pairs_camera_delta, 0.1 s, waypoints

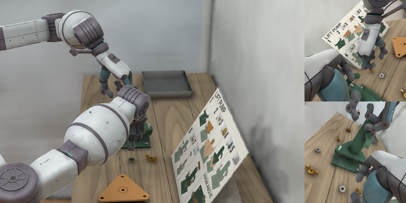R -59 144 1703, 0 89 46, 18 -46 87, 15, tips 24 33 133, 26 83 135, 9 54 92. L -121 -11 1780, 2 90 44, -90 -17 39, 15, tips 24 -33 133, 26 -83 135, 9 -54 93. Base. Camera 944, 1 -90 -43

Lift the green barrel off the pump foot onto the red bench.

R: position x=+0 y=+0 z=+0 rotation rx=+0.0 ry=-0.3 rz=-0.2 grip=+1 thumb thumb_x=+0 thumb_y=-1 thumb_z=+0 index index_x=+0 index_y=+0 index_z=+0 middle middle_x=+0 middle_y=+0 middle_z=+0 | L: position x=+21 y=-30 z=+11 rotation rx=-0.1 ry=-8.6 rz=-3.5 grip=+1 thumb thumb_x=-1 thumb_y=+1 thumb_z=+0 index index_x=+0 index_y=+0 index_z=+0 middle middle_x=+0 middle_y=+0 middle_z=+0 | base forward=+0 left=+0 turn_left=+0.0
